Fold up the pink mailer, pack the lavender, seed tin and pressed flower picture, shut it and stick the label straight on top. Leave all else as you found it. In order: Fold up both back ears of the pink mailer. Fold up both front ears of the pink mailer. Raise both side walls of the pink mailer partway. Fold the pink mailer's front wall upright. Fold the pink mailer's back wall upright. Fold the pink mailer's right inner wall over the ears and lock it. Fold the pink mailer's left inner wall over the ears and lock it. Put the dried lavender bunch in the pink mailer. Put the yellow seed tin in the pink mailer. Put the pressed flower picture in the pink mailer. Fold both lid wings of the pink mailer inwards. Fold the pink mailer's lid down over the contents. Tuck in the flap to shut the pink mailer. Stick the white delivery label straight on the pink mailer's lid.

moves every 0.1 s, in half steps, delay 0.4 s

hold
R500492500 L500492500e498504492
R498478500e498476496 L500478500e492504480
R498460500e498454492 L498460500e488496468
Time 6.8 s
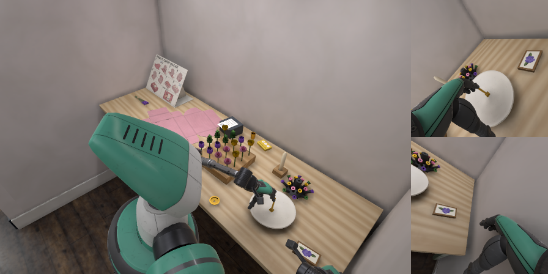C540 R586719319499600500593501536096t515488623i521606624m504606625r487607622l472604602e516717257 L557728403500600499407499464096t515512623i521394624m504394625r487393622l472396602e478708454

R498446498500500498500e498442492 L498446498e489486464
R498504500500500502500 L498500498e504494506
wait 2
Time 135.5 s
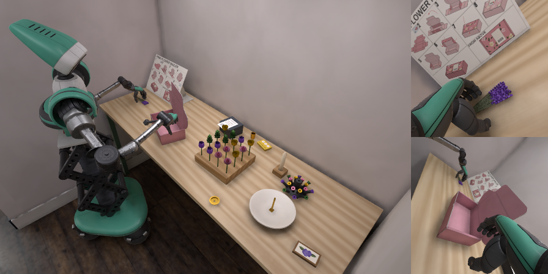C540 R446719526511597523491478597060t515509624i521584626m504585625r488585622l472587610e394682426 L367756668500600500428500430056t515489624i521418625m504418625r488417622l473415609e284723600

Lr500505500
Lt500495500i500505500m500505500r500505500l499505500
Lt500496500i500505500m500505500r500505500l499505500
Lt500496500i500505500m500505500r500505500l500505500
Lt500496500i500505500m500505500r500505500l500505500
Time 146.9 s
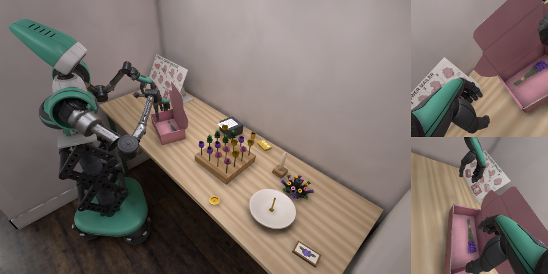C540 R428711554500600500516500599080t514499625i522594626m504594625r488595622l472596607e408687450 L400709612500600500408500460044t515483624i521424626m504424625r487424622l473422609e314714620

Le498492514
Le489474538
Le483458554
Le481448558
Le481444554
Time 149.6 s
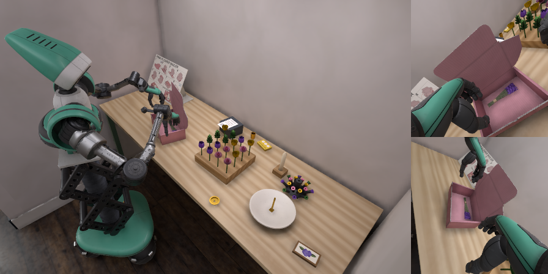C540 R447711512500600500519500598080t514499625i522594626m504594625r488595622l472596607e425688410 L421709572500600500407500462044t515483624i521424626m504424625r487424622l473422609e331699598

B503447496
B502453496
B502460497
B502468497
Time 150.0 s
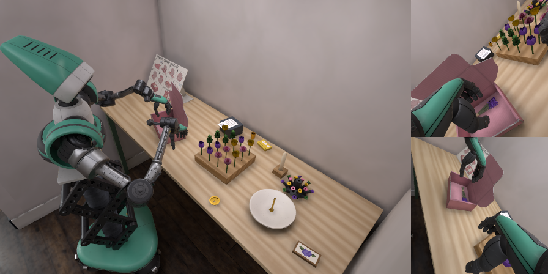C540 R459711486500600500521500598080t514499625i522594626m504594625r488595622l472596607e435688384 L434709546500600500407500464044t515483624i521424626m504424625r487424622l473422609e344699574

B502477498
B501485498
hold
B502497498
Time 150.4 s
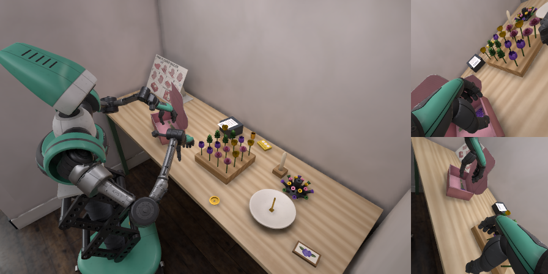C540 R468711467500600500522500598080t514499625i522594626m504594625r488595622l472596607e443688365 L443709526500600500406500465044t515483624i521424626m504424625r487424622l473422609e353699556

B507495496
B512489492
B517484488
B521480484
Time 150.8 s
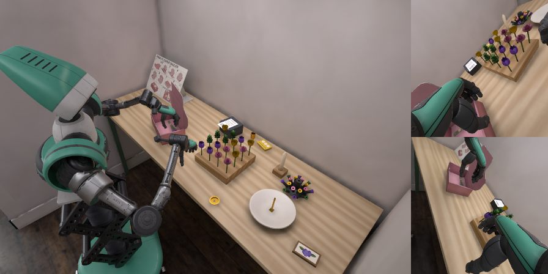C540 R471711460500600500522500598080t514499625i522594626m504594625r488595622l472596607e445688358 L447709520500600500406500465044t515483624i521424626m504424625r487424622l473422609e357699550

B525476481
B528473479
B532470477
B535467474
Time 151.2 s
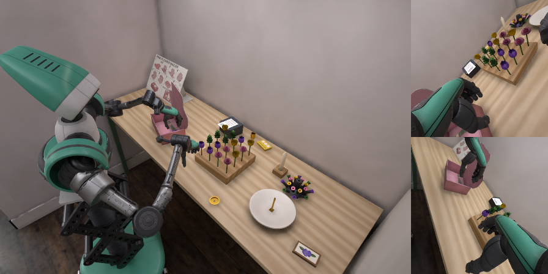C540 R475711457500600500524500597080t514499625i522594626m504594625r488595622l472596607e449688355 L453709517500600500406500467044t515483624i521424626m504424625r487424622l473422609e364699548

B538464471
B540461470
B543459469
B544458467
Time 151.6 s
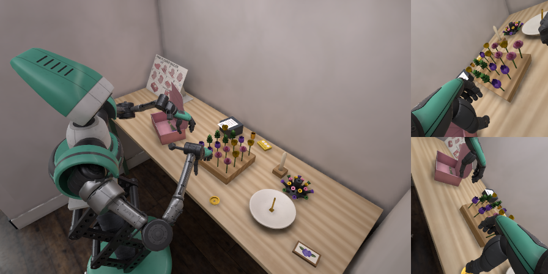C540 R491711443500600500530500595080t514499625i522594626m504594625r488595622l472596607e458688344 L472709505500600500404500473044t515483624i521424626m504424625r487424622l473422609e385699541

B545457466
B544457466
B545457467
B544457467
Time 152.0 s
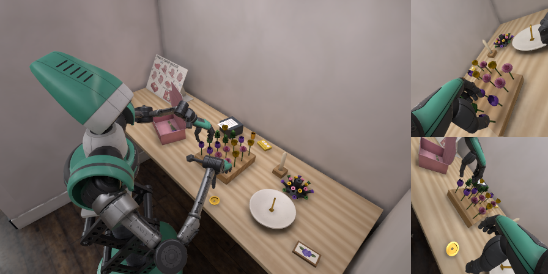C540 R512711423500600500538500593080t514499625i522594626m504594625r488595622l472596607e470688327 L498709486500600500402500481044t515483624i521424626m504424625r487424622l473422609e414699529

B544458468
B541460469
B540462470
B537464472
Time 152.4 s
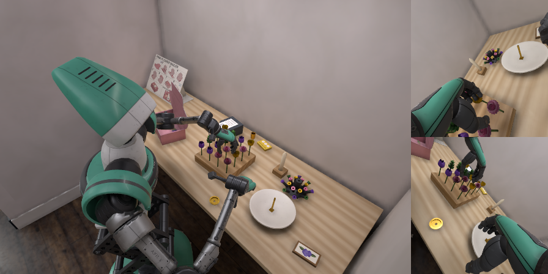C540 R533711398500600500546500589080t514499625i522594626m504594625r488595622l472596607e482688306 L525709462500600500400500490044t515483624i521424626m504424625r487424622l473422609e446699514

B535467474
B531471477
B528474479
B524478482
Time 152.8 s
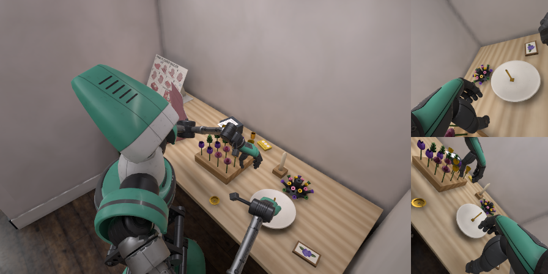C540 R551711373500600500554500584080t514499625i522594626m504594625r488595622l472596607e492688286 L549709437500600500400500499044t515483624i521424626m504424625r487424622l473422609e474699496

B520481485
B515486489
B510490493
B505495496
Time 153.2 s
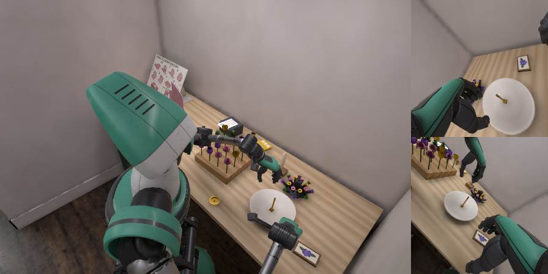C540 R562711353500600500560500580080t514499625i522594626m504594625r488595622l472596607e498688270 L565709417500600500400500506044t515483624i521424626m504424625r487424622l473422609e494699481

hold
hold
hold
hold
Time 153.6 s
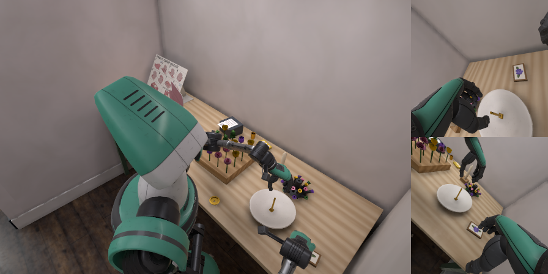C540 R568711342500600500562500578080t514499625i522594626m504594625r488595622l472596607e500688262 L572709406500600500400500510044t515483624i521424626m504424625r487424622l473422609e504699472

hold
R514504508 L495498542500494500500t500502500i500497500m500498500r500497500l500497500
R526508518 L487496588500488500500t500508500i500492500m500492500r500492500l500492500
R534512524 L482498614500484500500t500513500i500487500m500487500r500487500l500490500
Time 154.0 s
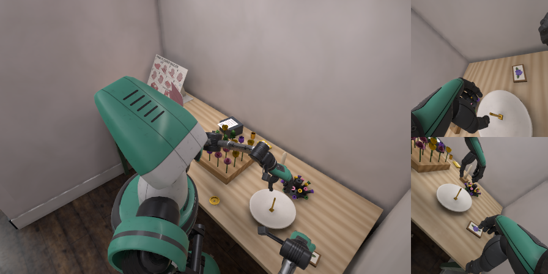C540 R567711342500600500563500578080t514499625i522594626m504594625r488595622l472596607e500688261 L572709406500600500400500510044t515483624i521424626m504424625r487424622l473422609e504699472

R534512524 L482498614500484500500t500512500i500488500m500488500r500488500l500492500
R534512522 L484496610500484500500r500493500e419462547
R534512520 L486496608502484500500l500497499e422482527
R536512521 L486496608502484500500e428508507
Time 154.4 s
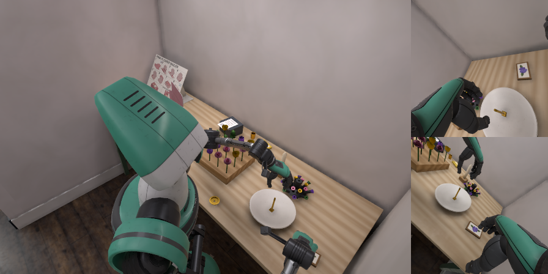C540 R570712343500600500563500578080t514499625i522594626m504594625r488595622l472596607e502688263 L572709414500600500400500506049t515485625i521421626m504421626r487421622l473418609e499696477

R534510520 L484496610500482502500e436522495
R532512522 L484498612500482502500
R534510522 L484498614502484500500
R536512523 L484498614502484500500
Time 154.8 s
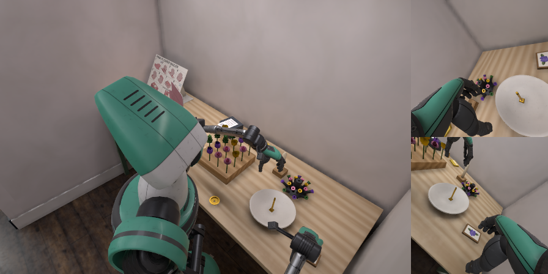C540 R577715348499600500563500578080t514499625i522594626m504594625r488595622l472596607e508689269 L569709437500600500400500494072t515496625i521410626m504410626r487409622l473410609e482689488

R534512522 L486498612502482502500
R534512522 L496498610502482502500
R534514520 L506500610500484500500
R534516520 L520500608500486500500
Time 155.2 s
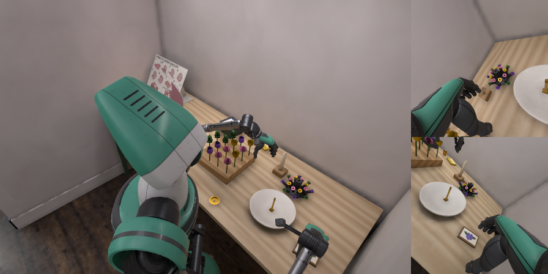C540 R584717352500600500562500578080t514499625i522594626m504594625r488595622l472596607e512690275 L566708459500600499401500483073t515497624i521410626m504409626r487409622l473410609e470694486

R532518520 L530500606502486500500e520476516
R530522518 L541500603502486500500e530464522
R526526516 L547502601502486500500
R522532514 L551506599502486500500
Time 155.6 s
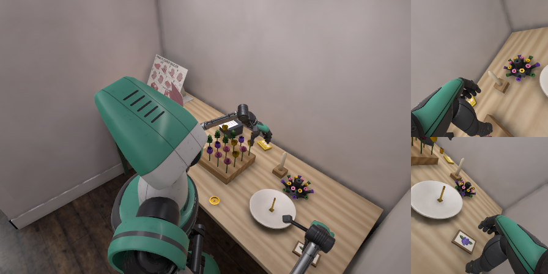C540 R591720357500600500562501578080t514499625i522594626m504594625r488595622l472596607e517690282 L565708482500600500404500471073t515497624i521410626m504409626r487409622l473410609e467696484

R520534512 L551514597502488498500
R514538508 L545538587502490498500
R508538504 L539564573502492498500
R502540502 L529588546500494500500
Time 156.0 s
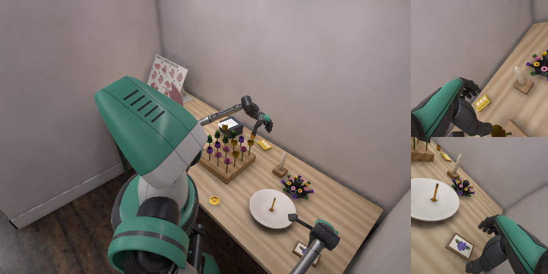C540 R597725361499600500562501578080t514499625i522594626m504594625r488595622l472596607e519690288 L573708503499600499407499463073t515497624i521410626m504409626r487409622l473410609e472690488

R500542500 L520602526
R500544500 L514610514502498498500
R500538500 L512606508
R500524500 L508570502
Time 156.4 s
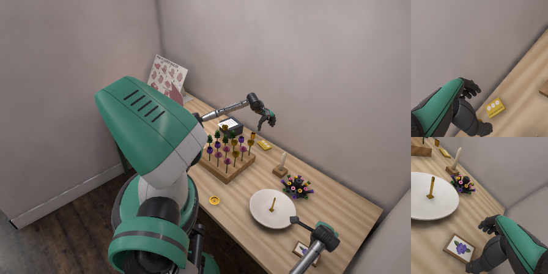C540 R600731363500600499562501578080t514499625i522594626m504594625r488595622l472596607e520691292 L582713519499600500410499456073t515497624i521409626m504409626r487409622l473410609e481684490

hold
hold
hold
hold
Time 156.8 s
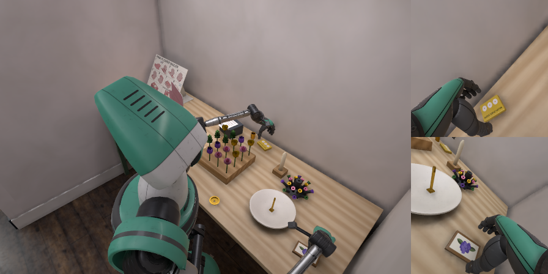C540 R600740363500600500562501578080t514499625i522594626m504594625r488595622l472596607e519694293 L585734525500600500411499454073t515497624i521409626m504409626r487409622l473410609e484689487

hold
R500498498
hold
hold
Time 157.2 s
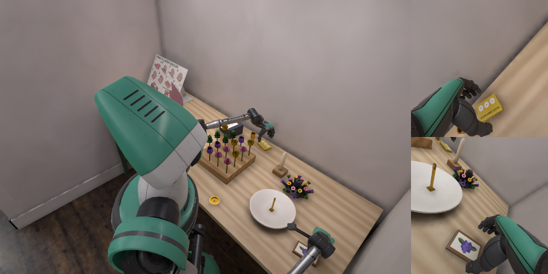C540 R600742363500600500562500578080t514499625i522594626m504594625r488595622l472596607e519695294 L586740525500600500411500454073t515497624i521409626m504409626r487409622l473410609e485690486

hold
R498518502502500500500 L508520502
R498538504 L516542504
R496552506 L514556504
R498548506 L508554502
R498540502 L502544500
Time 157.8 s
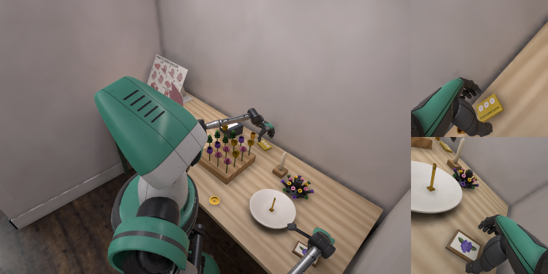C540 R600742363500600500562500578080t514499625i522594626m504594625r488595622l472596607e518695293 L586740525500600500411500454073t515497624i521409626m504409626r487409622l473410609e485690486

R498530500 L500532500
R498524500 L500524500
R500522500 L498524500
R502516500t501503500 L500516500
